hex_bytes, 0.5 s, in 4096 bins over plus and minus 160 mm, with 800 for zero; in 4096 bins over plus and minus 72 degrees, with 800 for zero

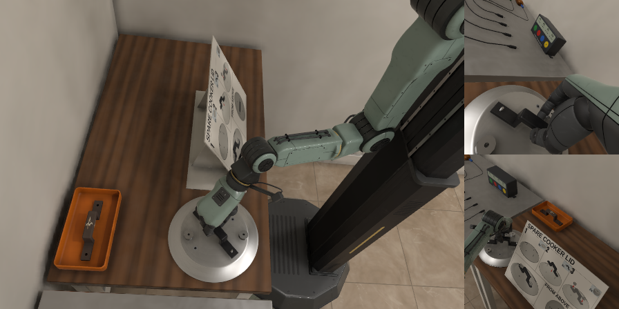R 73 928 371, 0 100 0, -76 -1 -65, 8, tips 21 38 148, 22 75 150, 8 54 76, -14 51 67. Base. Camera 1862, 11 83 55, 99 -13 0

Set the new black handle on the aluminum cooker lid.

800802850800800800FFF7ED7848317E386B81F800800800800800800800800800
